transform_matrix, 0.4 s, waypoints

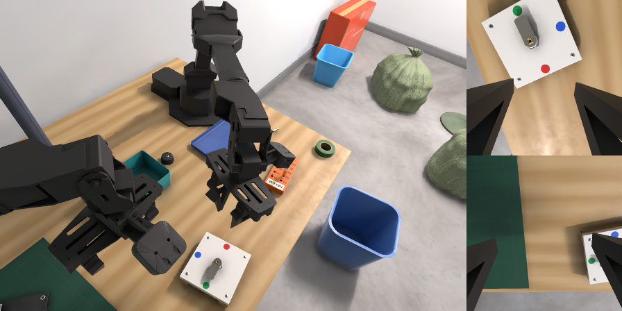R 349 -67 209, -2 -4 -100, -2 100 -4, 66. L 436 107 172, 4 -14 -99, -94 32 -8, 42. Camera 558 -146 660, -31 58 -75, 80 58 12
right matrix: -1.000 -0.019 -0.018 0.349 -0.018 0.999 -0.036 -0.067 0.019 -0.036 -0.999 0.209; gripper: 0.066
left matrix: -0.333 -0.942 0.036 0.436 -0.935 0.325 -0.141 0.107 0.121 -0.080 -0.989 0.172; gripper: 0.042

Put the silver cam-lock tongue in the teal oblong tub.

right matrix: -1.000 -0.018 -0.018 0.349 -0.018 0.999 -0.036 -0.067 0.018 -0.036 -0.999 0.209
left matrix: 0.083 -0.993 0.087 0.450 -0.977 -0.099 -0.190 0.057 0.197 -0.069 -0.978 0.121
